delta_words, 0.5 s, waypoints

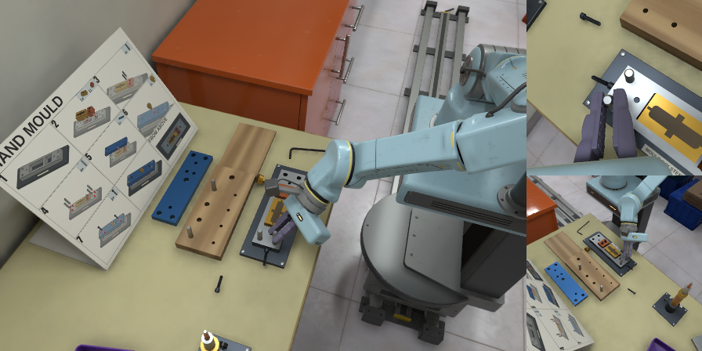R 22 720 426, -65 69 -32, -44 1 90, 8. Camera 1520, 0 79 62, 100 1 0

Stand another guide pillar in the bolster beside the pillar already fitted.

R left 1 down 2 near 1 tipaway 0 close 8
